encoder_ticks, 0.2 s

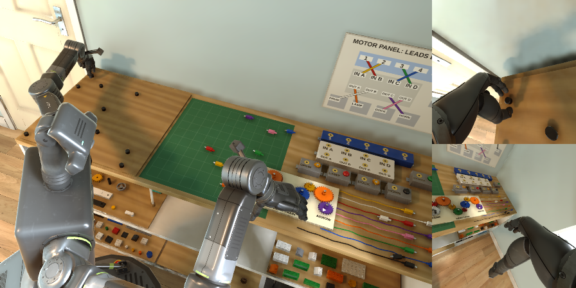R joints 122 41 -72 87 -101 97 -136, 563 -215 325, 0 0 -100, 100 0 0, 96, tips 15 -12 123, 21 106 124, 4 106 125, -13 107 122, -28 104 102. L joints 117 111 -95 45 67 -58 17, 98 923 34, 0 0 -100, -16 -99 0, 34, tips 15 -23 124, 24 -71 125, 6 -71 125, -10 -41 66, -21 -39 60. Torso joints 179. Base. Camera 267 -631 1058, 21 66 -72, 96 -27 4
3438,2519,1224,3041,897,3154,497,96,15,-12,123,21,106,124,4,106,125,-13,107,122,-28,104,102,3382,3312,964,2557,2814,1393,2245,34,15,-23,124,24,-71,125,6,-71,125,-10,-41,66,-21,-39,60,179,0,0,2048

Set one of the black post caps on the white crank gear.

3438,2519,1224,3041,897,3154,497,96,15,-12,123,21,106,124,4,106,125,-13,107,122,-28,104,102,3395,3311,933,2548,2825,1412,2244,13,15,-33,124,24,-60,125,6,-60,125,-10,-41,66,-21,-39,60,179,0,0,2048
